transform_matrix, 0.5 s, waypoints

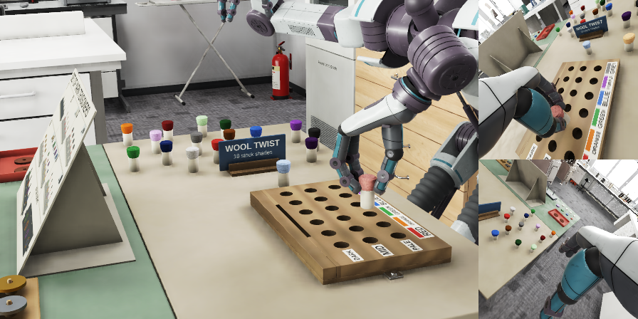R 470 -364 1157, 0 0 -100, 100 0 0, 119, tips 21 -14 152, 30 130 154, 6 130 155. L 807 485 955, 0 -1 -100, -48 88 -1, 16, tips 21 -40 153, 34 -75 155, 9 -77 154. Base. Camera 1621 1328 1366, -52 -80 -30, -83 55 -4
right matrix: 0.000 1.000 0.001 0.470 1.000 0.000 0.000 -0.364 0.000 0.001 -1.000 1.157; gripper: 0.119; thumb: 0.021 -0.014 0.152; index: 0.030 0.130 0.154; middle: 0.006 0.130 0.155
left matrix: -0.879 -0.478 0.002 0.807 -0.478 0.879 -0.010 0.485 0.003 -0.010 -1.000 0.955; gripper: 0.016; thumb: 0.021 -0.040 0.153; index: 0.034 -0.075 0.155; middle: 0.009 -0.077 0.154
base: 0.000 0.000 0.000

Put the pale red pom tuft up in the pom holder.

right matrix: 0.000 1.000 0.000 0.471 1.000 0.000 0.000 -0.363 0.000 0.000 -1.000 1.157
left matrix: -0.878 -0.479 -0.001 0.805 -0.479 0.878 -0.003 0.555 0.002 -0.002 -1.000 0.941; gripper: 0.002; thumb: 0.022 -0.049 0.151; index: 0.033 -0.069 0.153; middle: 0.009 -0.073 0.153
